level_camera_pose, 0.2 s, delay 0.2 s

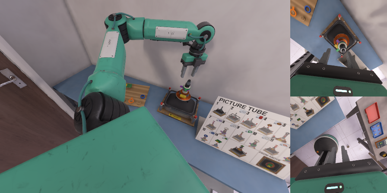R 492 304 -124, 1 100 0, 65 0 -76, 18. L 246 325 475, 1 100 1, 99 -1 15, 54. Base. Head 59 47. Camera 643, 0 73 68, 100 0 0
R623576219501600500565500424018 L562581369501600501599499515054 B500500500 E500500

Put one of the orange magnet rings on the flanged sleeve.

R623576219501600500565499424018 L541592372501600501598499518054 E499500
